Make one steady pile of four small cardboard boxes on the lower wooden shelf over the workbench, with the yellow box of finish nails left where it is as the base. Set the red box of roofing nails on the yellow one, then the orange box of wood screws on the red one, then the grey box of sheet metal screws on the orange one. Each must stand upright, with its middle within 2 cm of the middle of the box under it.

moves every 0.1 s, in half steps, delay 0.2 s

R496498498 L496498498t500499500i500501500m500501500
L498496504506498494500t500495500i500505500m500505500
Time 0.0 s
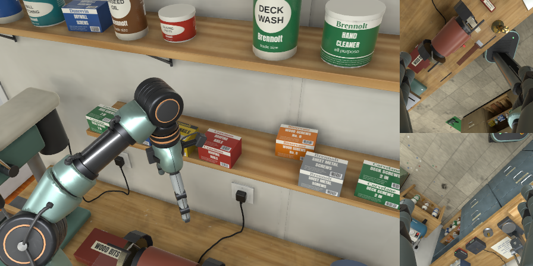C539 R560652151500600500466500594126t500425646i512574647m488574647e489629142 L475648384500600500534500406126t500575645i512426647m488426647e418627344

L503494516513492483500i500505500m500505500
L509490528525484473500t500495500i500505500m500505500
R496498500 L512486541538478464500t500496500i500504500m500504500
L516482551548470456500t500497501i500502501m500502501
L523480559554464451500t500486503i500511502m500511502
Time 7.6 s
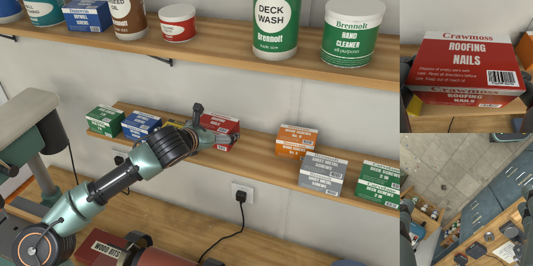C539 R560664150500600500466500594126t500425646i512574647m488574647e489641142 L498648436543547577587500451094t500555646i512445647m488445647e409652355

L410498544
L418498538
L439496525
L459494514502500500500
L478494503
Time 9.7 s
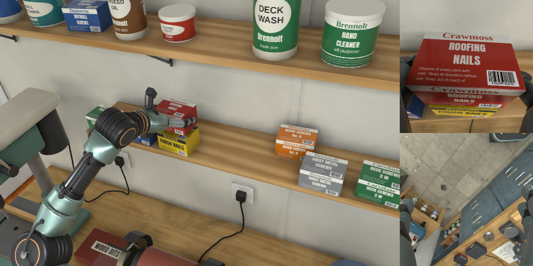C539 R560664151500600500466500594126t500425646i512574647m488574647e489641142 L471645449544547577587499451094t500555646i512445647m488445647e400668362

L498506496
L498506494
L498506494
L498506494
L496506496
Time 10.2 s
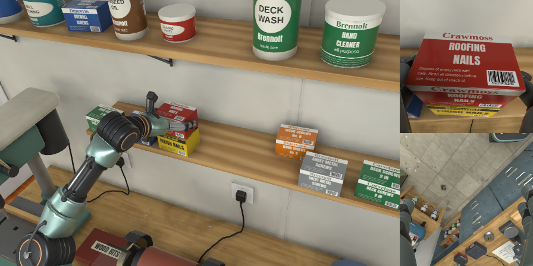C539 R560664151500600500466500594126t500425646i512574647m488574647e489641142 L471648450544547577587499451094t500555646i512445647m488445647e400672365

L496506496
L498494496
hold
hold
hold
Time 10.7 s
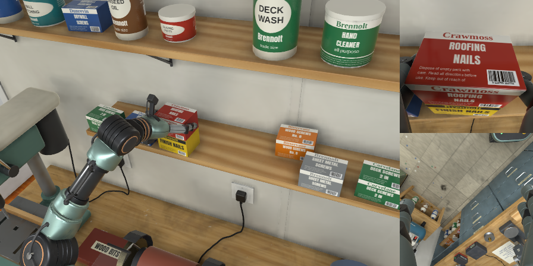C539 R560664151500600500466500594126t500425646i512574647m488574647e489641142 L471650449544547577587500451094t500555646i512445647m488445647e400674366

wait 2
L496496496t500480500i500517500m500517500
L496496494t500498500i500502500m500502500
Lt500501500i500499500m500499500
Lt500502500i500498500m500498500
Lt500503500i500497500m500497500
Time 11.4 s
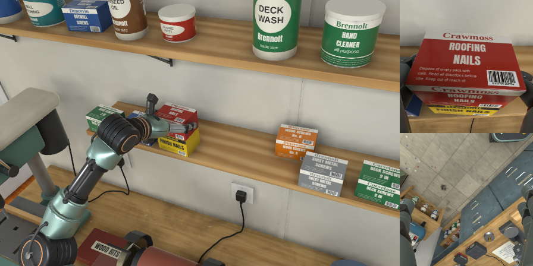C539 R560664151500600500466500594126t500425646i512574647m488574647e489641142 L471650449544547577587500451096t500557646i512444647m488444647e400674365

Lt500508500i500493500m500493500
Lt500509500i500492500m500492500
Lt500506500i500495500m500495500
Li500498500
hold
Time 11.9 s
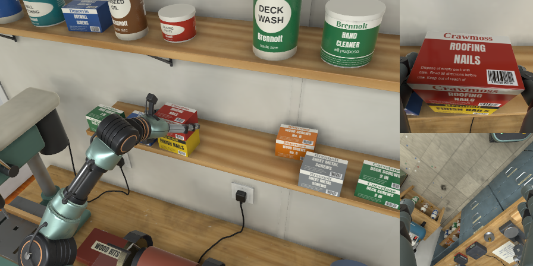C539 R560664151500600500466500594126t500425646i512574647m488574647e489641142 L471649449544547577587499451114t500566646i512436647m488436647e400674365

Lt500499500
hold
L498500498
L498500500
hold
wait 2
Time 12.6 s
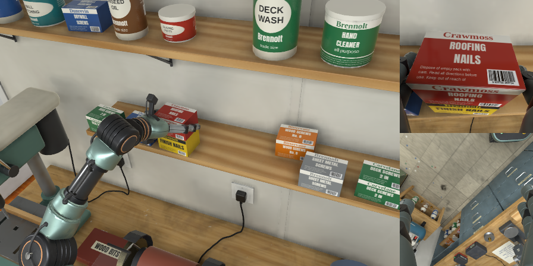C539 R560664151500600500466500594126t500425646i512574647m488574647e489641142 L471650449544547577587499451114t500566646i512435647m488435647e400674366

L491496486
L483492471
L474488455
L467484441502502502500
L473478431512510509500
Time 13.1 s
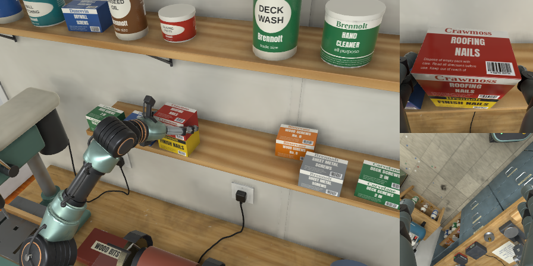C539 R560664151500600500466500594126t500425646i512574647m488574647e489641142 L469649445544547577587499451114t500566646i512435647m488435647e399676366

L487472431525518519500
L521472443539528528500
L556474461552534532500
L577482472549530522500
L587486474538522506500e588566550
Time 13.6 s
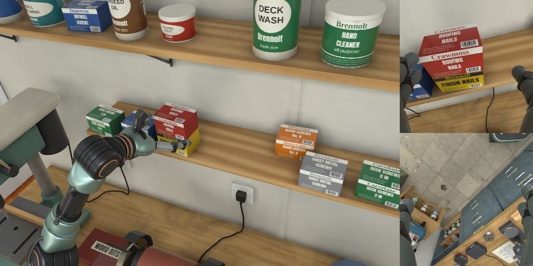C539 R560664150500600500466500594126t500425646i512574647m488574647e489641142 L468642430550536579577524440114t500566646i512435647m488435647e398686369

L585488476524512491500e586552538
L577490478511506481500e592546530
L571490479501502472500
L567488479492500468500
L565490483486496467500
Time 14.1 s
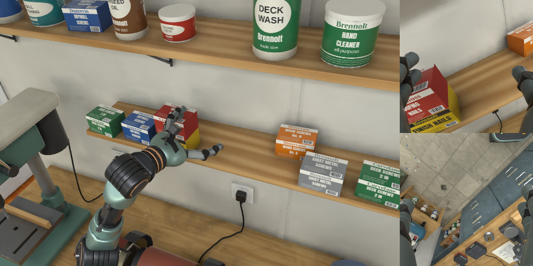C539 R560664151500600500466500594126t500425646i512574647m488574647e489641142 L491639424561515578569538439114t500566646i512435647m488435647e418701379

L565494485480494465500
L563498487478492465500
L564500489476492467500
L564504491475490469500
L566508491475488473500
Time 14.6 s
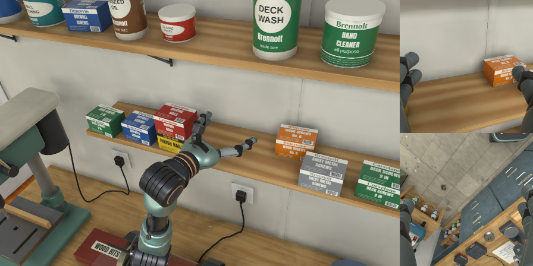C539 R560664151500600500466500594126t500425646i512574647m488574647e489641142 L509638420561508579579505438114t500566646i512435647m488435647e451709381

L572514489475486481500
L574520488478484491500
L577526486480482501500
L579532486485482513500
L573532484493484524500
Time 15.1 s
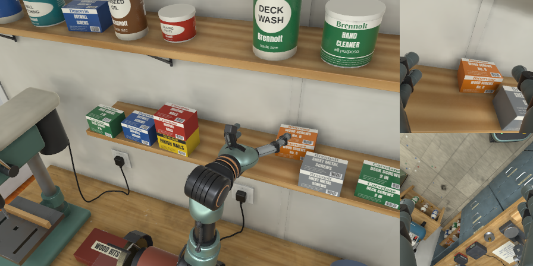C539 R560664151500600500466500594126t500425646i512574647m488574647e489641142 L528642418553516583584479450114t500566646i512435647m488435647e481710369

L559528485499486530500
L543522486501490528500
L527516489501494524500
L512508495503496514500
hold
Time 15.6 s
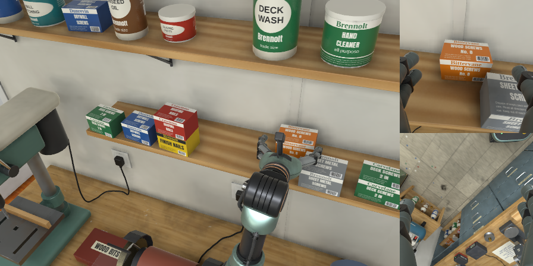C539 R560664150500600500466500594126t500425646i512574647m488574647e489641141 L545650415538530588592496462114t500566646i512435647m488435647e500708352

hold
hold
hold
hold
hold
L496498502
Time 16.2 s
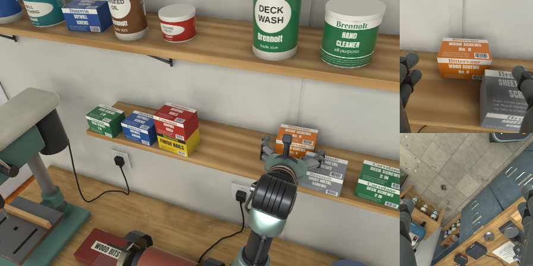C539 R560664150500600500466500594126t500425646i512574647m488574647e489641141 L546651414535531588593500463114t500566646i512435647m488435647e502707350

hold
L496498502
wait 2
L503504516494496500500t500505500i500494500m500494500
L510508534488494503500
L516514547486492505500
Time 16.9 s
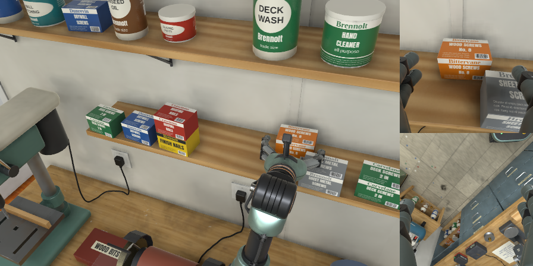C539 R560664150500600500466500594126t500425646i512574647m488574647e489641141 L546651415535531588593500463114t500566646i512435647m488435647e502707350

L517518553486492505500
L516522551486494505500
L514524545488498505500
L510524540490500502500
L508522534492500502500
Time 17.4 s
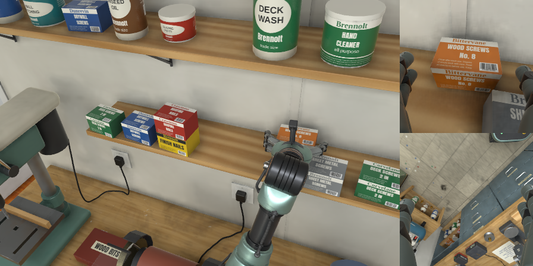C539 R560664151500600500466500594126t500425646i512574647m488574647e489641141 L550656427528543586595500469125t500571646i512429647m488429647e500698351

L505518530494500500500
L505516524494500500500
L503510514
hold
hold
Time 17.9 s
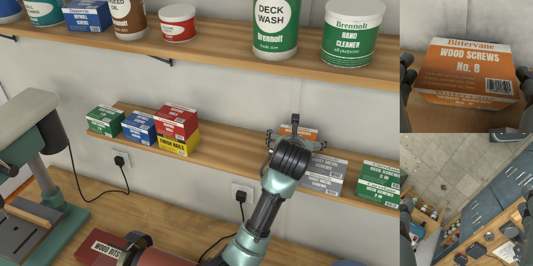C539 R560664151500600500466500594126t500425646i512574647m488574647e489641141 L553662436527550582595499470125t500571646i512429647m488429647e498692353

Lt500496500i500503500m500504500
Lt500488500i500511500m500511500
L496498500i500511500m500511500
Lt500491499i500510499m500510499
Lt500495499i500510499m500510499
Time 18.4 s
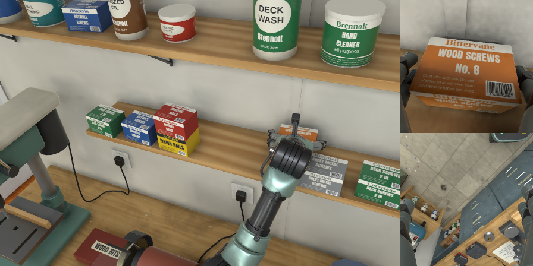C539 R560664150500600500466500594126t500425646i512574647m488574647e489641141 L553662436527550582595499469110t500564646i512436647m488437647e498692353

Lt500503501i500500501m500500501
Lt500492503i500506502m500507502
Lt500476503i500517502m500518502
Lt500462497i500530498m500530498
hold
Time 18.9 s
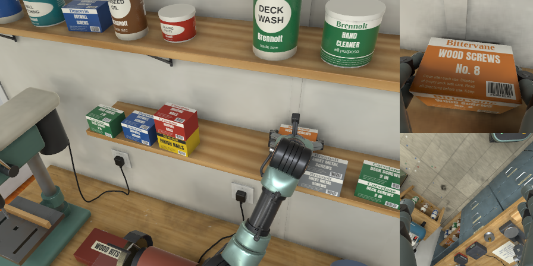C539 R560664150500600500466500594126t500425646i512574647m488574647e489641141 L553662436527550582595499469097t500559647i512445648m488445648e498692353

Lt500464496i500528497m500530497
hold
Li500527498m500529498
L496494498
L496476498
L496454498500502502500
L494434496
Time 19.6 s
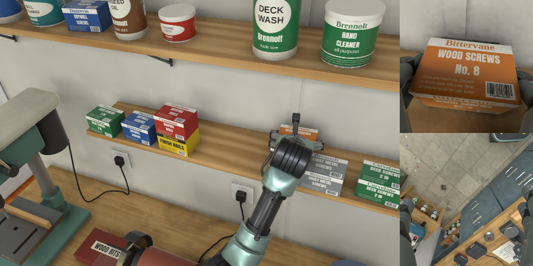C539 R560664151500600500466500594126t500425646i512574647m488574647e489641141 L553662436526551582595500470094t500557646i512447647m488446647e498692353

L492426492
L484424493502500498500
L464424492502502498500
L442430493500506498500
L426450496500508500500
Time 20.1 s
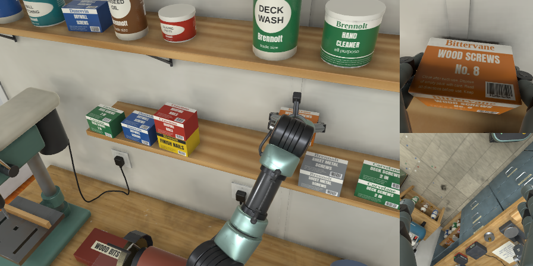C539 R560664151500600500466500594126t500425646i512574647m488574647e489642141 L552646436527550582595501469094t500557646i512447647m488446647e494672349

L416466496500508500500
L412474494500508500500
L404470493500508500500
L395468491500508500500
L390468493500510500500
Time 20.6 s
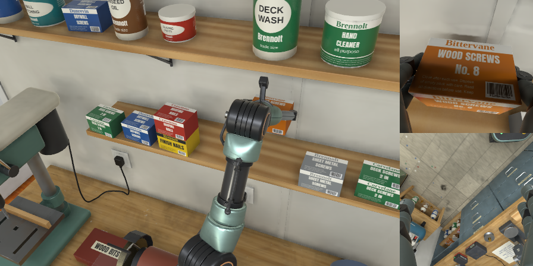C539 R560664151500600500466500594126t500425646i512574647m488574647e489641141 L532635435533550580593500462094t500557646i512447647m488446647e490673353

L392474503500508500500
L395480513500506500500
L397488525
L401492533
L406496537
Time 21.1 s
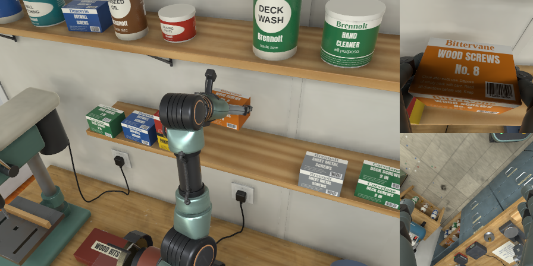C539 R560664151500600500466500594126t500425646i512574647m488574647e489641141 L504629436538550578590500456094t500557646i512447647m488446647e480674362

L410496536
L414494534
L415494532
L431496523
L449496516
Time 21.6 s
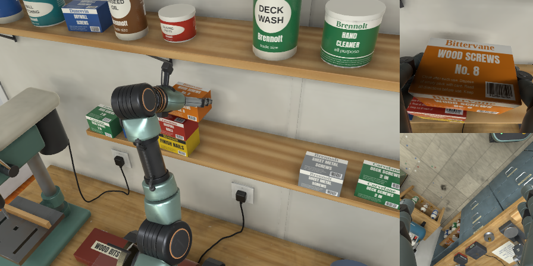C539 R560664151500600500466500594126t500425646i512574647m488574647e489641142 L480628447538550578590500455094t500557646i512447647m488446647e466671368

L472494507
L490494498
hold
hold
hold
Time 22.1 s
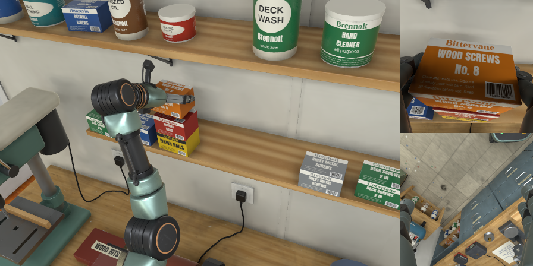C539 R560664151500600500466500594126t500425646i512574647m488574647e489641142 L471629451538550578590500456094t500557646i512447647m488446647e460669370

hold
hold
L498494490
hold
hold
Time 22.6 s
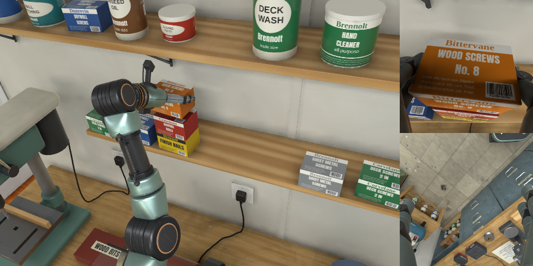C539 R560664151500600500466500594126t500425646i512574647m488574647e489641142 L471629451538550578590500456094t500557646i512447647m488446647e460669370

L498494494
hold
hold
L498498496
L500502496502500502500
L500504496502498504500
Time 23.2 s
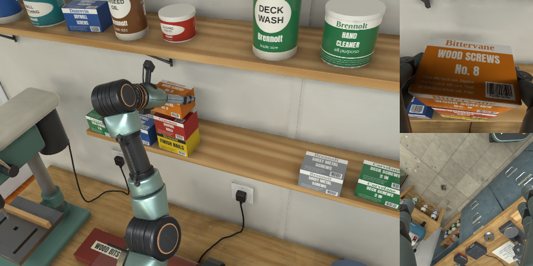C539 R560664151500600500466500594126t500425646i512574647m488574647e489641142 L471629450538550578590500456094t500557646i512447647m488446647e460669370

L500504496502498504500
L498504496504498504500
L498504496504498504500
L498504496
L498504496
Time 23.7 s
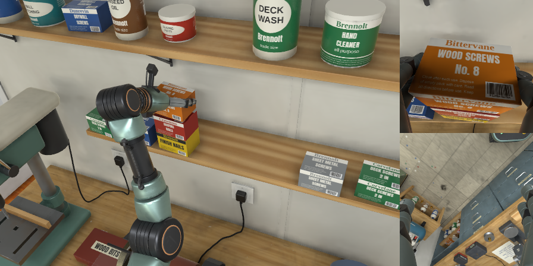C539 R560664151500600500466500594126t500425646i512574647m488574647e489641142 L472631451535549580590505457094t500557646i512447647m488446647e461673371

L498504494
L498494494
L498494496
hold
hold
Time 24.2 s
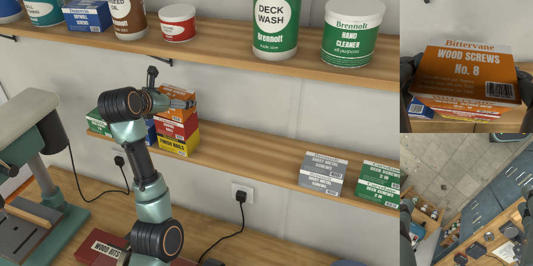C539 R560664151500600500466500594126t500425646i512574647m488574647e489641142 L472631450535549580590504457094t500557646i512447647m488446647e461674372

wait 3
L496496496500500496500
L496498496498500492500
L494502496
L496502496
L498504496
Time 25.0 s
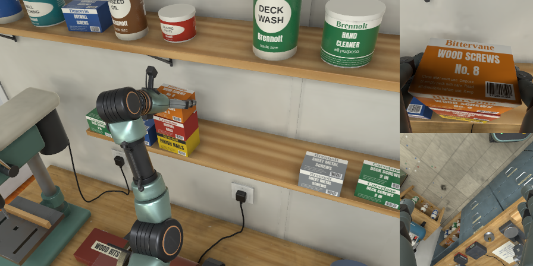C539 R560664151500600500466500594126t500425646i512574647m488574647e489641142 L472632451537549579590501457094t500557646i512447647m488446647e461675372

L498494496
hold
hold
hold
hold
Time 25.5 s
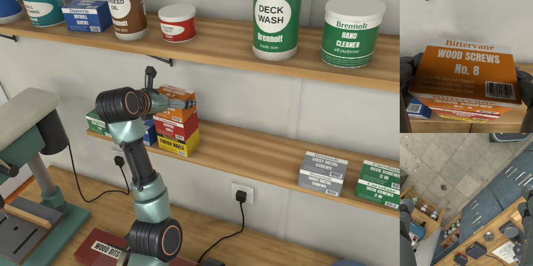C539 R560664151500600500466500594126t500425646i512574647m488574647e489641142 L472632451537549579590501457094t500557646i512447647m488446647e461675372

hold
L498498496t500482500i500514500m500515500
Lt500499500i500500501m500500501
Lt500501500i500499500m500499500
Lt500502500i500498500m500498500
Lt500503500i500497500m500497500
L498496496t500508500i500492500m500492500
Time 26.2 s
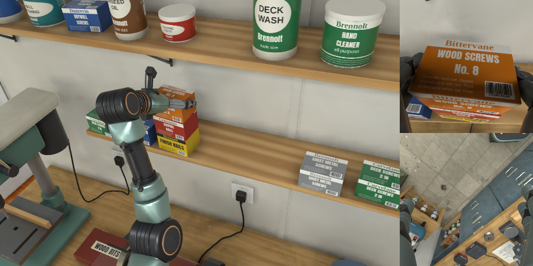C539 R560664151500600500466500594126t500425646i512574647m488574647e489641142 L472632451537549579590501457098t500559646i512445647m488444647e461675372

Lt500508500i500490500m500491500
Lt500505499i500494499m500494499
Lt500501500
hold
hold
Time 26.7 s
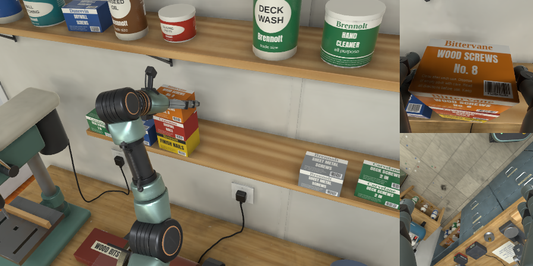C539 R560664151500600500466500594126t500425646i512574647m488574647e489641142 L472632450537549579590501457115t500567646i512435647m488435647e461675372

Lt500499500
L498500498
L498500500
hold
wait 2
L494498490502500498500
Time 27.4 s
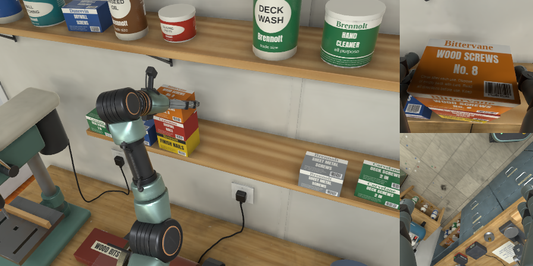C539 R560664151500600500466500594126t500425646i512574647m488574647e489641142 L472632451537549579590501457114t500566646i512435647m488434646e461675372

L489498482504500496500
L483500473506500496500
L478500463510500496500
L474500451514500493500
L473500441516500493500
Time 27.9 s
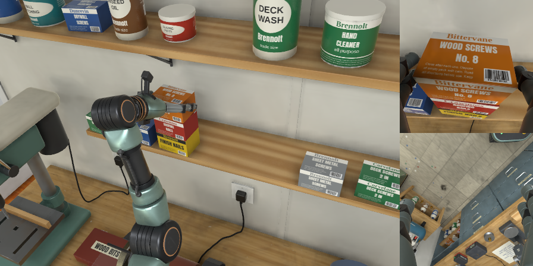C539 R560664151500600500466500594126t500425646i512574647m488574647e489641142 L470632447538545581591501458114t500566646i512435647m488434646e460679374

L485502437516498493500
L505504432518494495500
L545510434516488495500
L583516438514486495500
L605518443510488492500
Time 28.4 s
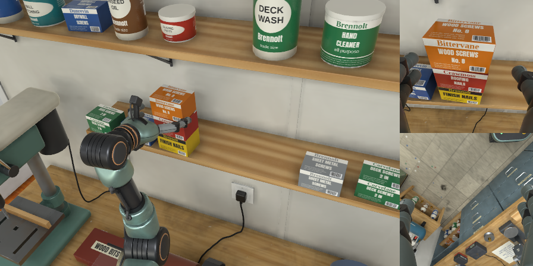C539 R560664151500600500466500594126t500425646i512574647m488574647e489641142 L467633431536530588592503462114t500566646i512435647m488434646e452693380

L605518445505492488500
L601518445503496484500
L594518445501500482500
L594520445499502482500
L597522445499504484500
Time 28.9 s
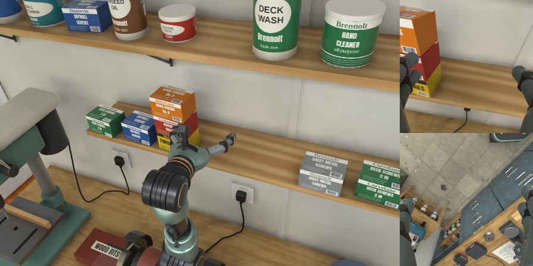C539 R561664151500600500466500594126t500425646i512574647m488574647e489641142 L495638417531520593595495469114t500566646i512435647m488434646e472703374

L598520445499506486500
L598520445498506490500
L599520445498506496500
L598520445502508500500
L594520445504508506500
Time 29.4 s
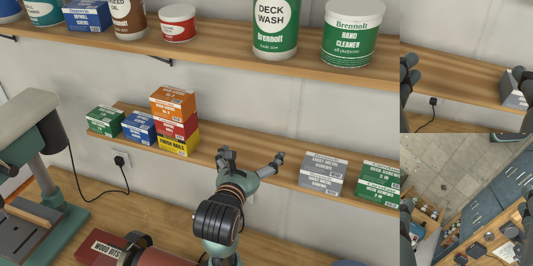C539 R560664151500600500466500594126t500425646i512574647m488574647e489641142 L522644402537517591592483465114t500566646i512435647m488434646e495712357

L592520448507508512500
L582516454509508516500
L570516461509508516500
L551512472507506512500
L531508482506504508500
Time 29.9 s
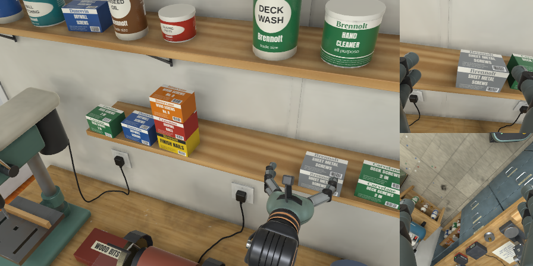C539 R560664150500600500466500594126t500425646i512574647m488574647e489641141 L547649388542516589591493458114t500566646i512435647m488434646e510717334

L514504493504504504500
hold
L496498502
hold
hold
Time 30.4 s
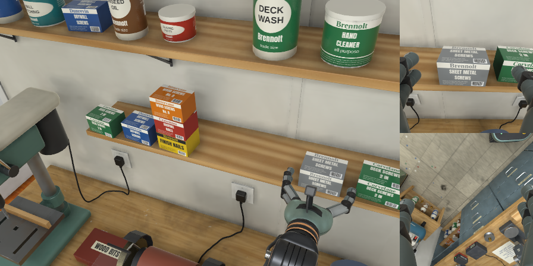C539 R560664150500600500466500594126t500425646i512574647m488574647e489641141 L554651385544515588589500455114t500566646i512435647m488434646e512719328

hold
L494500502
L494500504
hold
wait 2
L501508514498500502500t500502500i500498500m500499500
